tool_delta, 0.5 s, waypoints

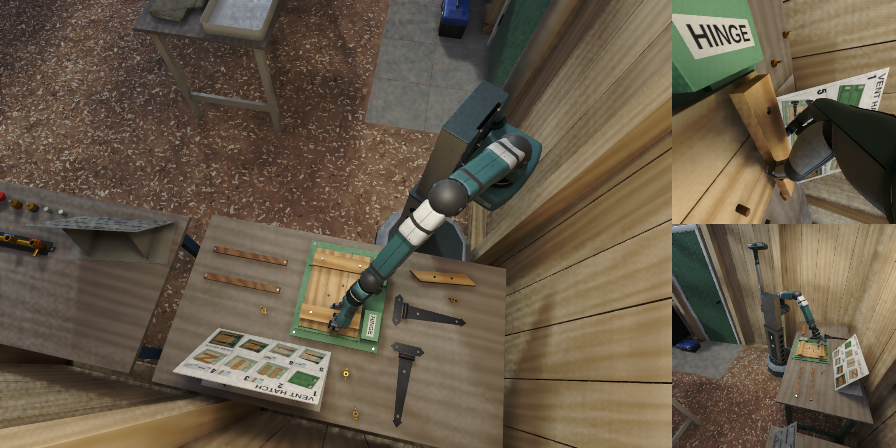R -29 1288 185, -58 80 13, -20 1 -98, 28, tips 14 16 124, 14 75 125, 6 45 63. Base. Camera 2198, -1 92 38, 100 1 0

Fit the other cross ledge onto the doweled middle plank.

R507500510499500499485t501527493i504473493m500500500 B500500500
